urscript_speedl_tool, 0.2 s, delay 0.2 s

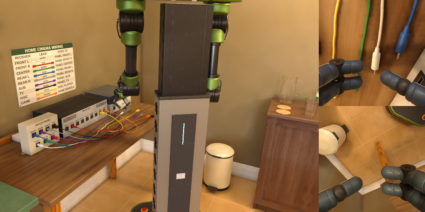R 342 485 1798, -11 99 10, -77 -3 -63, 23, tips 0 -20 129, 12 20 131, -12 19 130. L -256 683 1859, 11 99 9, -95 7 31, 20, tips 0 19 129, 12 -18 131, -12 -18 131. Base. Camera 726, 1 33 94, 100 -3 0

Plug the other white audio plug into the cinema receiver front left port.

speedl(in_tool([0.000, 0.000, 0.000, 0.00, 0.00, 0.00]), a=5) # right
rq_move(210) # right
set_thumb([0.000, 0.000, 0.000]) # right
set_index([0.000, 0.000, 0.000]) # right
set_middle([0.000, 0.000, 0.000]) # right
speedl(in_tool([0.008, 0.013, 0.058, 0.00, 0.00, 0.00]), a=5) # left
rq_move(228) # left
set_thumb([0.000, -0.019, -0.017]) # left
set_index([0.000, 0.016, -0.010]) # left
set_middle([0.000, 0.015, -0.010]) # left
set_base([0.000, 0.000, 0.00])
